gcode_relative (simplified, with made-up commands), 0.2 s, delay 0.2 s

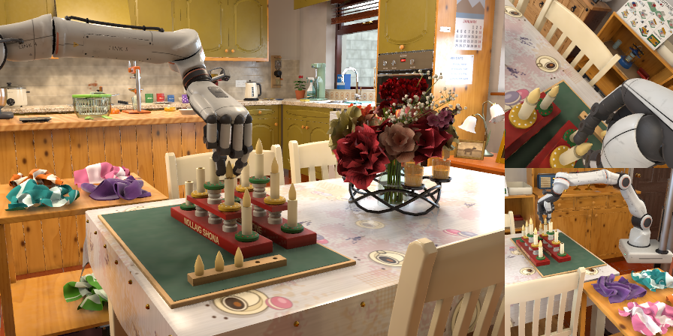R 732 173 950, -1 1 -100, 62 -78 -2, 0, tips 8 56 176, 36 76 177, 9 64 99, -14 59 88, -31 58 79. Camera 695 -863 1136, 8 98 -18, 100 -9 -1

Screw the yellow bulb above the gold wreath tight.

G91 G1 X-0.1 Y-0.3 Z-0.2
M100 (thumb) 1.7 -0.1 -1.2
M100 (index) -2.1 0.7 -0.4
